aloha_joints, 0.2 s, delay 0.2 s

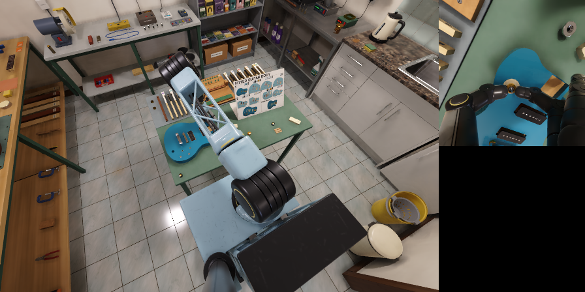R joints -6 78 -23 76 35 37 123, 789 -115 54, -8 -4 -100, -88 -47 8, 12, tips 0 -20 158, 30 118 163, 0 16 160, -30 113 166. Torso joints 825. Camera -2 172 1118, 43 -23 -87, -48 -88 0
[-0.113, 1.362, -0.403, 1.318, 0.610, 0.653, 2.141, 0.08, 0.000, -0.020, 0.158, 0.030, 0.118, 0.163, 0.000, 0.016, 0.160, -0.030, 0.113, 0.166, 0.825]

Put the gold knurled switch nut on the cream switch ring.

[-0.133, 1.384, -0.463, 1.302, 0.731, 0.715, 2.471, 0.08, 0.000, -0.020, 0.158, 0.030, 0.118, 0.163, 0.000, 0.016, 0.160, -0.030, 0.113, 0.165, 0.825]
